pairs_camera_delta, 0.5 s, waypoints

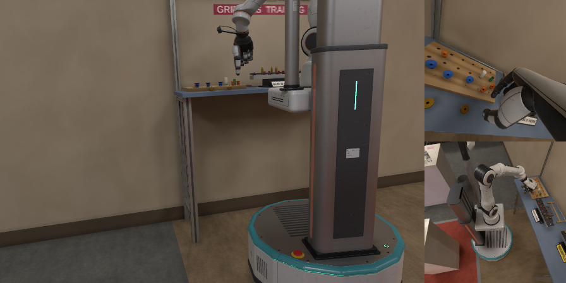R 146 -376 1643, 7 97 23, 6 -23 97, 10, tips 31 36 177, 29 96 178, 8 40 116, -14 53 84, -30 53 78. Base. Camera 934, -5 -98 -21

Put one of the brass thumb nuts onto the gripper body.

position x=-46 y=+58 z=-12 rotation rx=-0.5 ry=+2.2 rz=+1.9 grip=+2 thumb thumb_x=+0 thumb_y=+0 thumb_z=+0 middle middle_x=+0 middle_y=+4 middle_z=-9 ring ring_x=-1 ring_y=-1 ring_z=+1 little little_x=+1 little_y=+0 little_z=+0 | base forward=+0 left=+0 turn_left=+0.0
